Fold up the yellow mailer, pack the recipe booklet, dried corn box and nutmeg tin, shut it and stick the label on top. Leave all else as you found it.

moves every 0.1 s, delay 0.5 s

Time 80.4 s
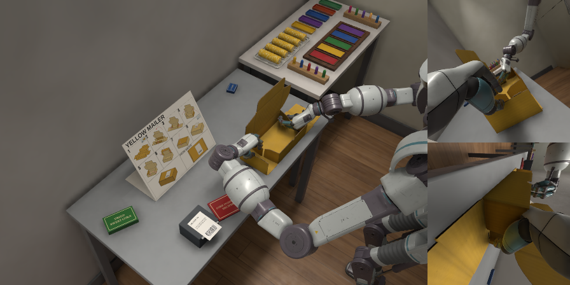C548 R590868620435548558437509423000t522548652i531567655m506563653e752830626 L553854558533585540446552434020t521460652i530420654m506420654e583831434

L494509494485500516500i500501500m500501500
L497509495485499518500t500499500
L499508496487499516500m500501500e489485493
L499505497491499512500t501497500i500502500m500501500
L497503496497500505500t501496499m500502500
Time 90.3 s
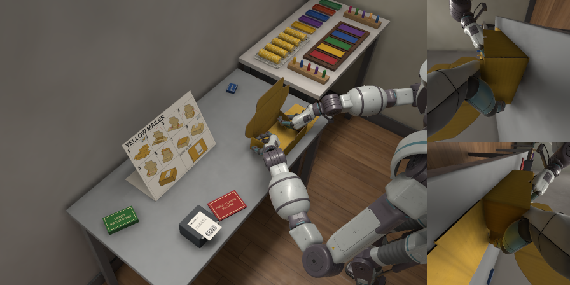C548 R590868620434548559437509423000t522548652i531566655m506563652e752830625 L557867577441559554438509422027t522463652i530415654m506416654e605847422

Lt501488497i500510498m500503499
R500506501502499502500 L501504500502500501500t501487497i500511498
R500511502504499504500 L501508499504499503500m500502500
R501514502505499505500 L500508498505499501500t502485496i500512497m500502500
L498505498504500495500t503484496i500513497m500503500
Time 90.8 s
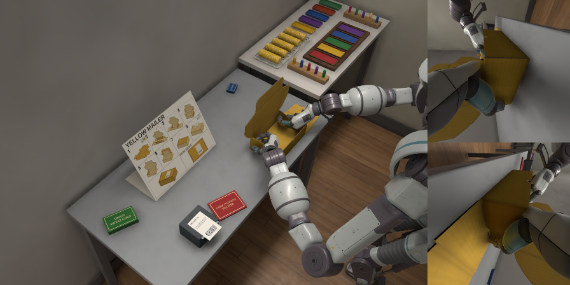C548 R590868620435549558437509423000t522548652i531566655m506564653e752830626 L556867577440560554438509422023t522462652i530417654m506420653e605847422

L495503498503501490500t504483495i500514496m500504499
L494501498504502489500t505483495
L495500498506503489500t506483495i499516495m500506498
L496500499508502489500m500508498
L496500499510501490500t507483495i499516495m500509497
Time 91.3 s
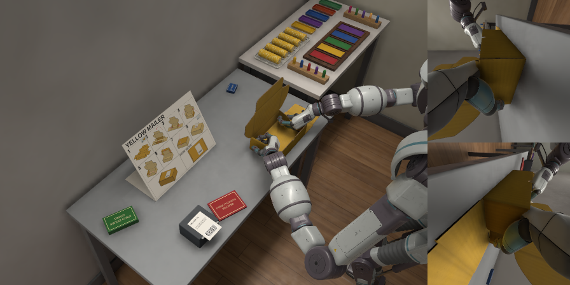C548 R590868620435548559437509423000t522548652i531566655m506564653e752829626 L556868576440557556440514422018t520459652i530419654m506423653e606848420

L497501500511500491500
L497502500509499494500t508481494i499515495m501510496
L497502500506498497500
L498505501504498501500t509480493i499515495m501512495
L498508501503498503500i500516494m500513494
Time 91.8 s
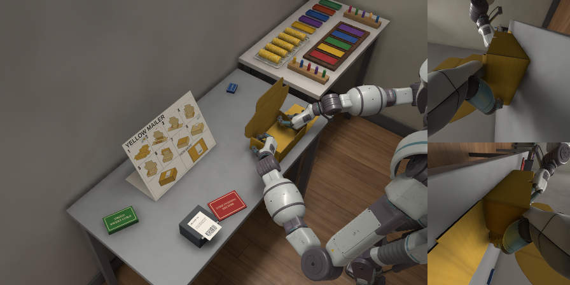C548 R590868620435548559437509423000t522548652i531566654m506564652e752830626 L556868575453560565442534426015t519456651i530422654m506421654e603844417

L499510502501498505500t510479492m500514494
L499510502498499506500
L500511503497499508500t506479492i499515495m500510496
L501511504496499509500i499514495m500510496
L502513505496500510500
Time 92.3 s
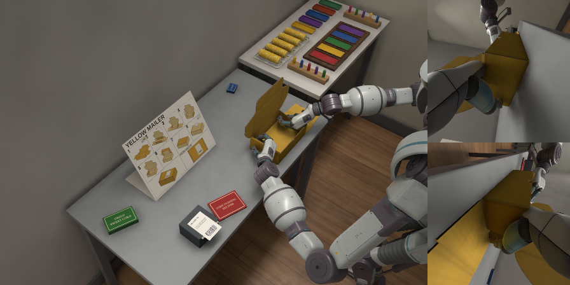C548 R590868620435548559437509423000t522548652i531566654m506564653e752830626 L556868575453555569444542429013t518455651i530424654m507420655e607847416

L503515505497500511500t506481493i499512496m500510497
L503517505498499512500
L503519505499499512500
L502519505500499511500
L502519505502498510500
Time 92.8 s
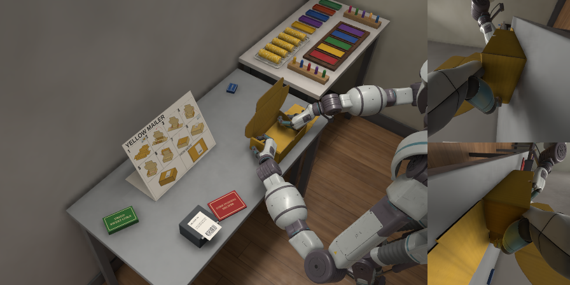C548 R590869620435548559437509423000t522548652i531566654m506564652e751829626 L555869575448557563442531424004t518451650i530430652m506423654e605846417

hold
hold
hold
R499511502t502520492i498487494m500496498 L502518505503499509500
R500509502t501506498i499496498m500499499 L502517505502499509500
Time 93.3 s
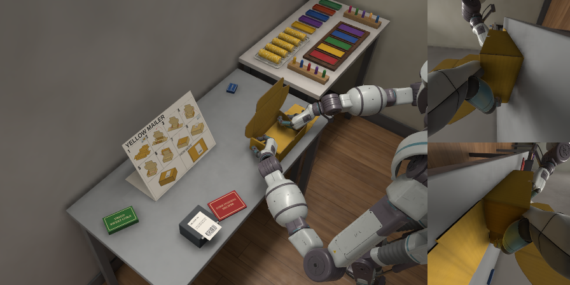C548 R590869620435548559437509423000t522548652i531566655m506564652e751829626 L555869575446558560440523424004t516451649i529429653m506424654e605846418

R500505502t500499500i501500500m500501500 L502516505501499510500
R500500502502498505500i501500500 L501514505501498510500
R504489500494499500500i501500500 L501513504500498510500
R508475498485500494500t500501500i500501500m500501500 L501512504500499510500
R511462498478500486500t500498500i500503500m500503500 L501511504500499509500
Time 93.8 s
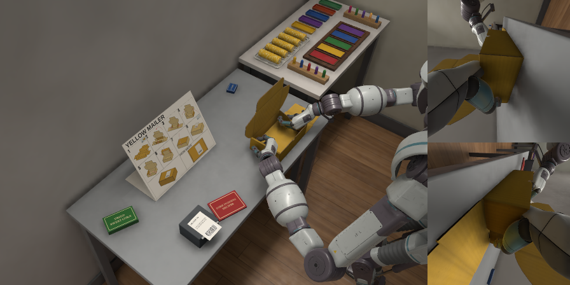C548 R590869620435548559437510423000t522547652i530567654m506564652e752830626 L555869575445558560440522423004t516451649i529429653m506424654e605847418

R511458497475500481500t499494500i500509500m500509501e486446540 L500510503499499508500
R510458498478499480500t499488500i499511500m500515501e483457531 L500508502499499507500
R508465497482499483500i499511500m500514501e483472520 L499507502499499506500
R505478499489499489500t500494500m500508501 L499506502498500506500
L499505502498500506500t507480492i500514494m500508496
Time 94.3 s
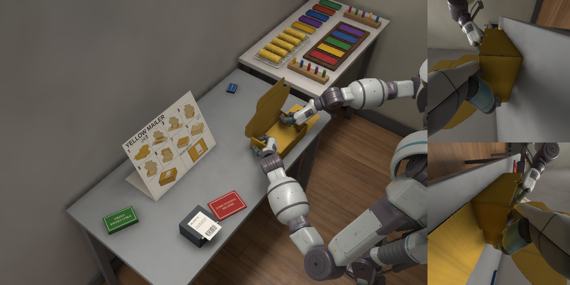C548 R593862619438560551438503422001t522545653i531568655m506566653e752823631 L556869575442558557439516422004t517451650i529429653m506425654e606848419

R500501501498500498500 L499504502498499505500
L499504501499499503500
L499504501
hold
hold
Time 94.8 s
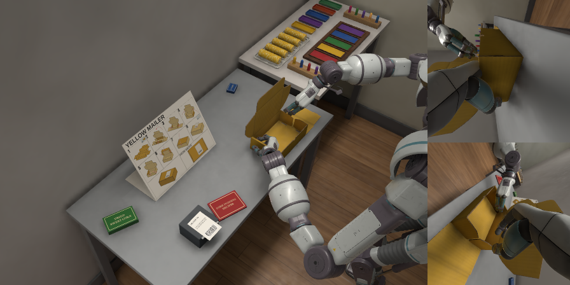C548 R598846617458586529439497421027t521534653i530581655m506582654e745805645 L556869576439558554438508422004t518451650i529428653m506426654e606848421

hold
hold
hold
R500503500
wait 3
R501502501496499499500 L493503493
R502502503491499499500 L487503486
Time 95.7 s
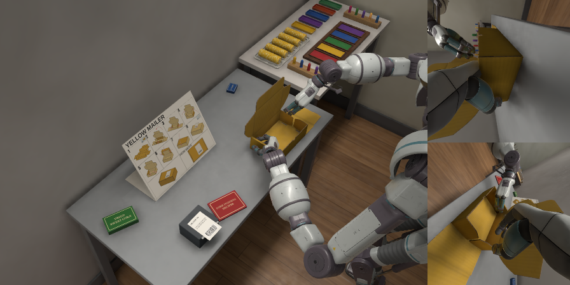C548 R598847617458586529438497421027t521534653i530582655m506582654e745804645 L555869576438558553438506421004t518451650i529428653m506426654e607849422

R503502505487498498500 L481503479
R504503505485498498500 L479503476
R504502506484498498500 L476503474
R505503506483498497500 L476503474
R505503506482497497500 L476503474
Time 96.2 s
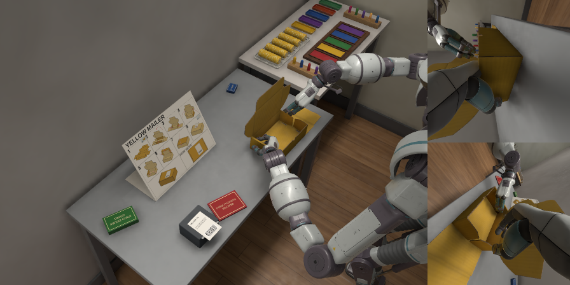C548 R598847617459587526439494421027t521534653i530582655m506582654e745804645 L554869574438558553439506421004t518451650i529428653m506426654e606847420

R504503505482497497500 L476503474e494485479
R504503505483498497500 L476503473t505480492m500506497e495486480
R503502504485498498500 L477503474e496487481
R503503504488498498500 L480503477
R502503503491499498500 L484503482
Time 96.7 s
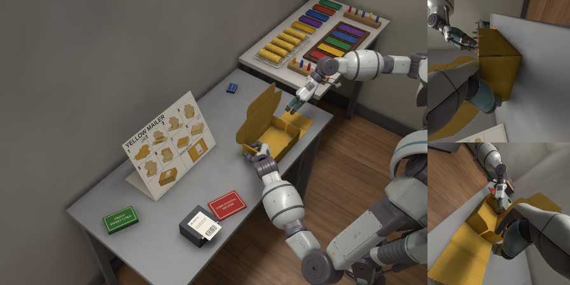C548 R601848618462592499441475423027t521534653i530582655m506582654e746805645 L544869562438558552439506421004t518451650i529428653m506426654e601840409

R501503501495499499500 L490503489t505478492i500516494m501508497
hold
hold
hold
hold
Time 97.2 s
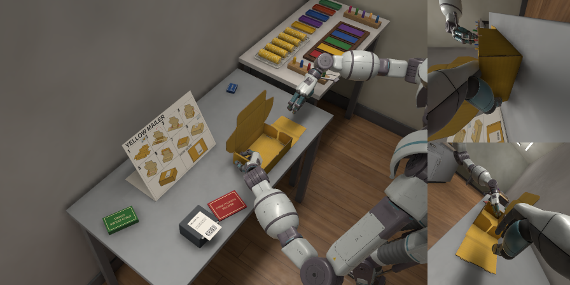C548 R603849620466591475443459429027t521534653i530582655m506582654e744810642 L534869551438558552439506421004t518451650i529428653m506426654e598834402

hold
R499500501
R499499501
hold
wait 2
R498516502494498500500 L499504500
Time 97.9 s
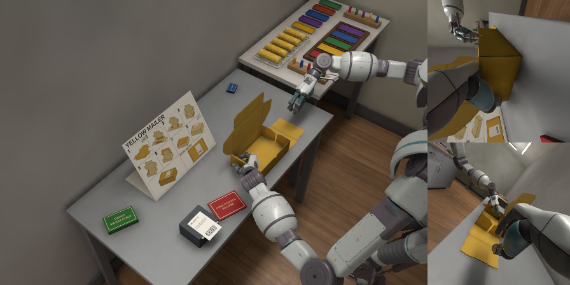C548 R603849620467590471444456430027t521534653i530582655m506582654e744811642 L532869548438558552439506421004t518451650i529428653m506426654e598833400

R497532504489497501500 L499506500
R497540503490497501500 L499508500
R497534502495498501500e489518490 L499509500
R497528500498499500500 L499510500
R497524499 L499511500t507479492m500509496
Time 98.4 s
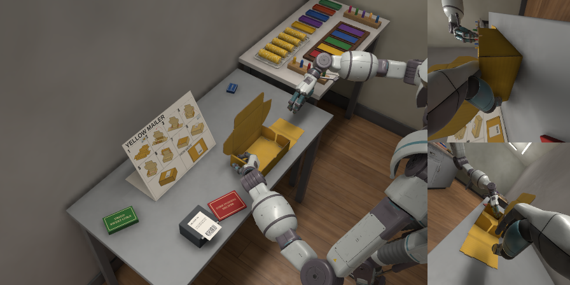C548 R603850620467589469444455430027t521534653i530582655m506582654e743812641 L532869548438558552439506421004t518451650i529428653m506426654e598833401

R497519498
R498515499 L499511500
R498509500
hold
hold
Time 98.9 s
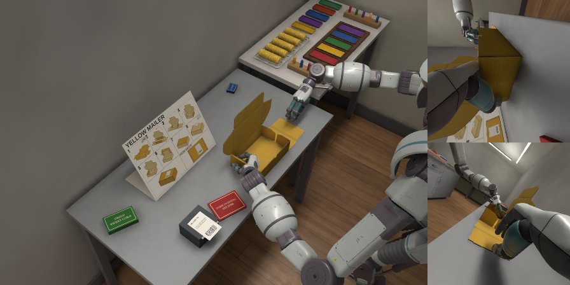C548 R602866620467585458447447434027t521534653i530582655m506582654e737823635 L532869548438558552439506421004t517451650i529428653m506426654e598833401

R496502497
R494502494t499497501
R492501492
R491501492t499496501
R492501492
R493499493t500497501
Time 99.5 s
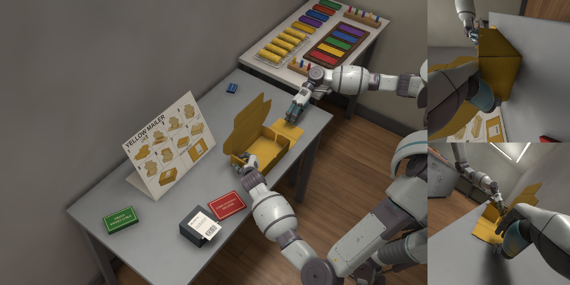C548 R602870620467585459447447434025t522536652i530582655m506582654e737824634 L532869548438559552439506421004t517451650i529428653m506426654e598833401

R494494494
R493487495e500495504
R492479494t501506500e499492506
R490474492t501509499
R487475487t500512498
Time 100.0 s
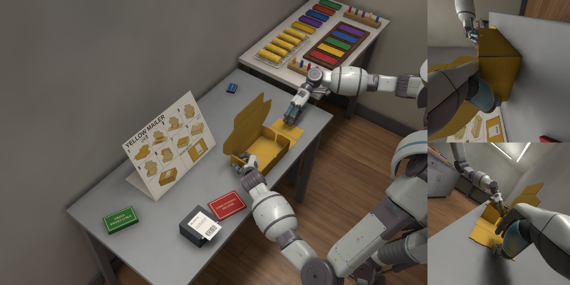C548 R599869617467585459447448434029t521532653i530582655m506582654e735825634 L532869548438559552439506421004t517451650i529428653m506426654e598833401

R484478483t500515498
R480482478t501517497 L499511500
R477487474i500498500m500498500
R475496470t500514498m500499500e482509495
R475506470t500511498i500495499m500498499e482512493
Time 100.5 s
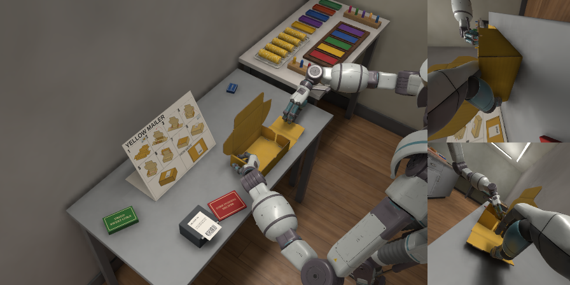C548 R597860614467585460446448433037t521523655i530582655m506582654e734821637 L532869548438558552439506421004t517451650i529428653m506426654e598833401

R481516478t501511497i500490497m500495498
R488523488500500500500t502519493i499483494m500491496
R497522498504500497500t502519493i499484494m500491497
R504516506509500493500m501493498
R507512511514500490500t502504499i500490497
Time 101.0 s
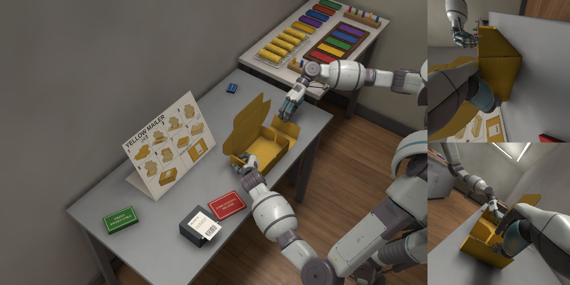C548 R588851603468586460447449433017t522542652i530580655m506580654e726822637 L532869548438558552439506421004t517451651i529429653m506426654e598833401

R508513511516500487500m500498500
R507517509519501486500t501496502i500487496
R507522508522501487500t501491505i500489497m500498501
R508525508520501489500t500487507i500492498m500499502
R509528510515501491500t500483509i499494499m500500502
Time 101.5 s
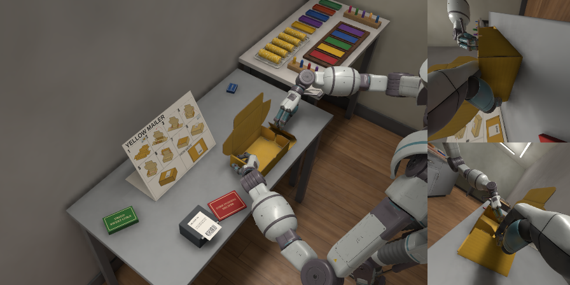C548 R586858600473590466444456429000t522564643i529574652m506571651e723821638 L532869548438558552439506421004t517451651i529428653m506426654e598833401

R510530510507501494500t500478510i499496499m500501503e503497503
R510531510500501497500t500476511i499497500m500501503
R510531510496500499500
R509531509496500499500
R507531506498500498500
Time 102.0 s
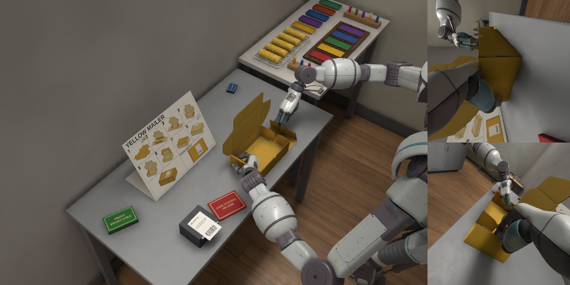C548 R588857602486599496439488422000t522567642i530576654m506574651e719811643 L532869548438558552439506421004t517451651i529428653m506426654e598833401

hold
hold
R505531503
R505530503
R505529503
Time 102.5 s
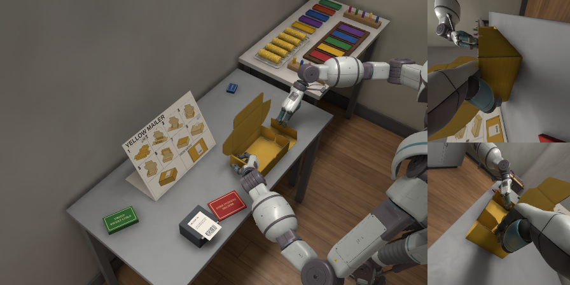C548 R590856604482598493439483423000t522568642i529578655m506575651e724811644 L532869548438558552439506421004t517451651i529428653m506426654e598833401

hold
hold
R504529502
hold
hold
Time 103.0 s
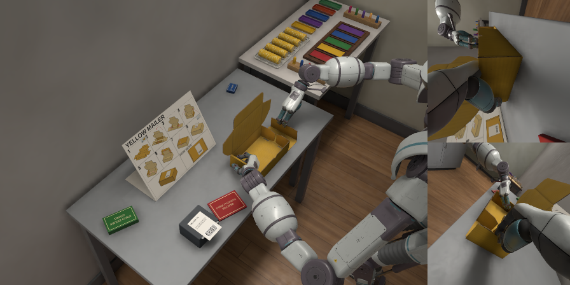C548 R590856604481598492439482423000t522567642i529578655m506575651e724811644 L532869548438558552439506421004t517451651i529428653m506426654e598833401

R504516502t500476510
R504503503499499496500t500473510i500499499m500504503
R505491507490499502500t501470510i500503500m500506502
R506482513481498509500t502473508i501506500m500506500
R511481521475498513500t501484504m500504500
R515487527476499514500t500494501
R522511532484500509500i500501500
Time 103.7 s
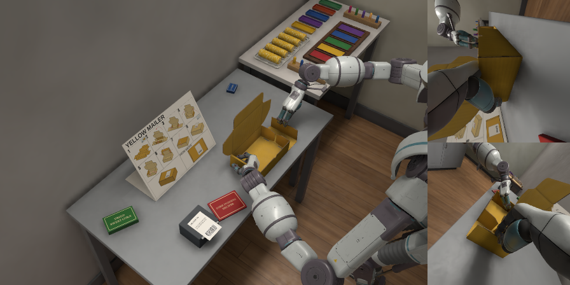C548 R591855605483598493438484423000t520564643i529576655m506576654e724811644 L532869548438559552439506421004t517451651i529428653m506426654e598833401

R525530533t500501500e520507492
R518537523e510505494
R507534510e501508494
R500532501e496511493
R499530500e496511494
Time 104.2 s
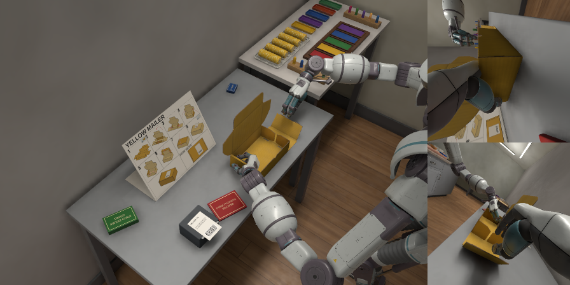C548 R597848614467585460447448433028t521534653i530582654m506582654e736816640 L532869548438558552439506421004t517452651i529429653m506427654e598833400

R499524501e497508495
R500520500
R499516498
hold
Rm500505503
